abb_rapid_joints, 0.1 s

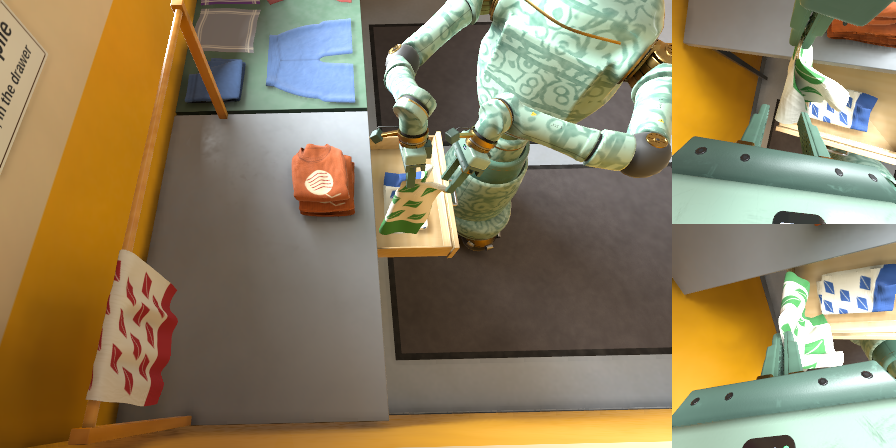R joints 80 14 -47 72 103 -121 -47, 622 -79 1044, 21 29 -94, -70 -62 -35, 3. L joints 105 15 -94 95 97 -94 60, 556 -2 1037, 48 -8 -88, -71 -63 -33, 41. Torso joints 311. Base. Camera 1126 105 1896, -31 -27 -91, -64 77 -1
T_ROB_R: MoveAbsJ [79.8,14.2,-46.9,72.3,103.1,-121.0,-46.6], vmax, fine, tool0;
T_ROB_R: g_MoveTo 3.4;
T_ROB_L: MoveAbsJ [105.4,14.5,-94.2,95.0,97.1,-93.7,59.7], vmax, fine, tool0;
T_ROB_L: g_MoveTo 40.8;
Set_torso [310.9];
Set_base [0.0,0.0,0.0];

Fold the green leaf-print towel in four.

T_ROB_R: MoveAbsJ [80.8,14.3,-46.9,72.0,104.2,-121.7,-46.2], vmax, fine, tool0;
T_ROB_R: g_MoveTo 0.0;
T_ROB_L: MoveAbsJ [104.0,18.0,-93.0,99.2,93.5,-90.6,59.6], vmax, fine, tool0;
